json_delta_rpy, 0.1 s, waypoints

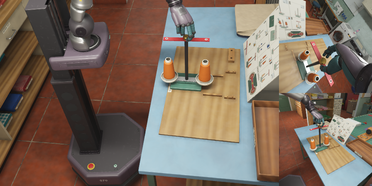R 529 -95 303, -1 1 -100, 47 -88 -1, 35, tips 15 21 125, 24 71 125, 6 72 125, -10 41 62, -21 39 56. Base. Camera 465 -1248 1186, -10 68 -73, 99 3 -11

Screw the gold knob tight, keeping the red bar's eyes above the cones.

{"arm": {"position": {"x": -0.5, "y": -0.4, "z": 1.1}, "rotation": {"roll": 0.0, "pitch": -0.5, "yaw": 40.5}, "thumb": {"thumb_x": 0.4, "thumb_y": -0.6, "thumb_z": 0.1}, "index": {"index_x": 0.0, "index_y": -0.7, "index_z": -0.1}, "middle": {"middle_x": 0.0, "middle_y": 0.3, "middle_z": 0.0}, "ring": {"ring_x": 0.0, "ring_y": 0.3, "ring_z": 3.2}, "little": {"little_x": 0.0, "little_y": 0.1, "little_z": 1.8}}, "base": {"forward": 0.2, "left": -0.3, "turn_left": 0.0}}
